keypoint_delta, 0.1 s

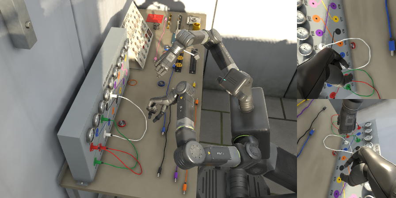R 58 945 1126, -47 87 18, -41 -3 -91, 8, tips 15 30 124, 15 63 125, 6 43 74, -10 40 66, -21 39 60. L 18 1031 898, -47 71 -53, 62 -16 -77, 9, tips 15 -30 124, 15 -64 125, 7 -44 74, -10 -41 66, -21 -39 59. Base. Camera 1182, 0 71 71, 100 0 0

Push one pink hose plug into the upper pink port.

R500500498497500495501500504t500500500i500500500m500500500r500500500l501501499 L499500498498502503504500497t500500500i500500500m500501500r500500500l501500499 B500490500
